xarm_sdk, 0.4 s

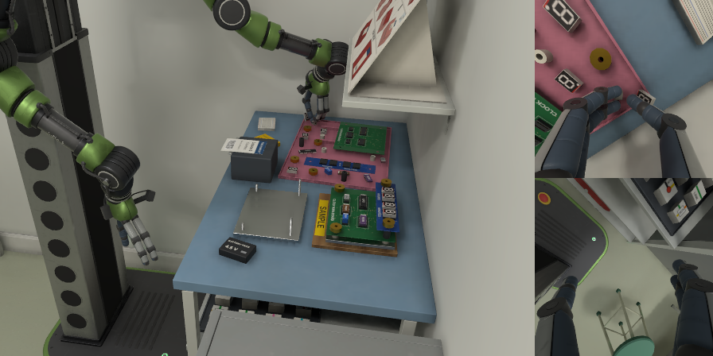R 146 -204 723, 26 -13 -96, 70 -65 28, 126, tips 0 -75 146, 12 74 147, -12 74 147. L 523 423 833, -6 6 -100, -71 70 9, 7, tips 0 13 145, 12 -11 147, -12 -11 147. Base. Camera 598 -1119 1503, -12 85 -51, 99 15 2
right.set_servo_cartesian([146.4, -204.4, 722.9, 163.8, -4.3, 48.4])
right.set_gripper_position(850)
right.move_thumb(0.0, -74.9, 145.6)
right.move_index(11.5, 73.7, 146.7)
right.move_middle(-11.5, 73.7, 146.7)
left.set_servo_cartesian([522.6, 423.0, 833.2, 175.1, -0.1, -134.9])
left.set_gripper_position(47)
left.move_thumb(0.0, 12.7, 145.5)
left.move_index(11.5, -11.4, 146.7)
left.move_middle(-11.5, -11.4, 146.7)
base.move(0.0, 0.0, 0.0)

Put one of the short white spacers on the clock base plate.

right.set_servo_cartesian([146.2, -204.5, 722.8, 163.7, -4.3, 48.4])
right.move_index(11.5, 73.6, 146.7)
right.move_middle(-11.5, 73.6, 146.7)
left.set_servo_cartesian([523.4, 422.5, 829.4, 175.0, -0.1, -134.9])
left.set_gripper_position(50)
left.move_thumb(0.0, 12.9, 145.6)
left.move_index(11.5, -11.7, 146.8)
left.move_middle(-11.5, -11.8, 146.8)
